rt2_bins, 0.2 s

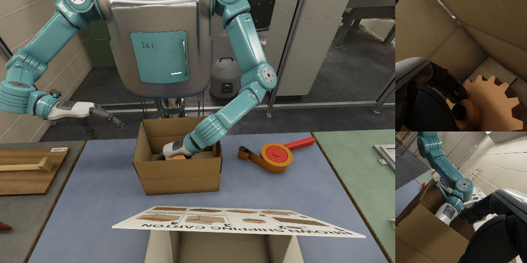R 427 -142 212, 5 46 -88, 10 88 47, 96, tips 15 -12 123, 21 102 125, 4 107 126. L 441 43 49, 0 -8 -100, 5 100 -8, 61, tips 15 -7 124, 21 -83 126, 4 -83 125. Base. Camera 839 125 616, -70 0 -71, 2 100 -2

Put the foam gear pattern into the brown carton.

0 128 128 128 128 128 128 0 128 128 128 128 128 128 128 128 128 128 128 129 128 128 128 93 128 126 128 128 128 128 128 128 128 128 128 128
